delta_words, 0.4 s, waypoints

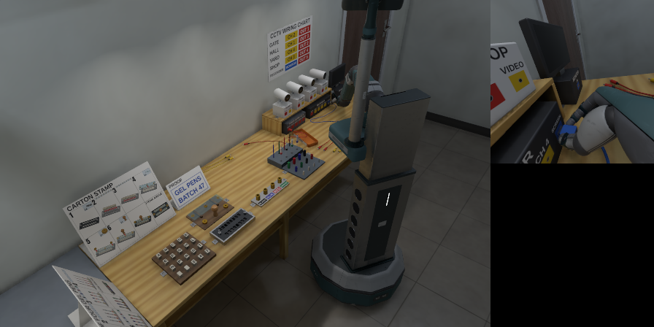R 535 1203 2317, -55 59 59, 74 0 68, 6, tips 15 31 124, 15 60 125, 6 45 63. Base. Camera 1243, -4 59 81, 100 6 0

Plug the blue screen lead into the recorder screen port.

R left 3 down 1 away 5 tipaway 0 close 6t505525491i504476490m500500499 B500500500
